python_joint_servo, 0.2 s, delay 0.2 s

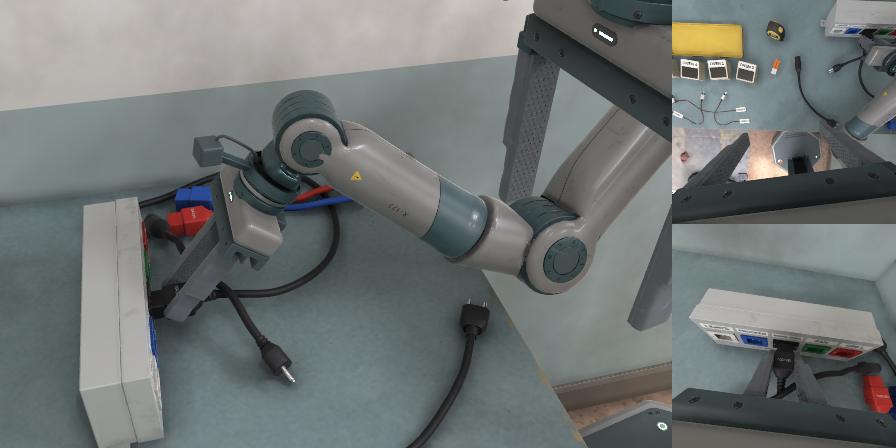R joints 43 -9 17 89 164 89 -8, 818 -298 57, 61 -11 -79, -18 -98 0, 34. L joints 117 20 -94 87 -65 97 -112, 600 58 349, 0 0 -100, 0 -100 0, 128. Torso joints 706. Camera 907 330 666, -33 -70 -63, -91 41 1
right.servo_j([0.757, -0.158, 0.289, 1.545, 2.854, 1.560, -0.135])
right.gripper.move(0.034)
left.servo_j([2.044, 0.347, -1.641, 1.516, -1.134, 1.686, -1.961])
left.gripper.move(0.128)
torso.move(0.706)

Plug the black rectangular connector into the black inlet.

right.servo_j([0.801, -0.146, 0.309, 1.434, 2.858, 1.469, -0.139])
right.gripper.move(0.024)
left.servo_j([2.039, 0.342, -1.643, 1.501, -1.136, 1.688, -1.971])
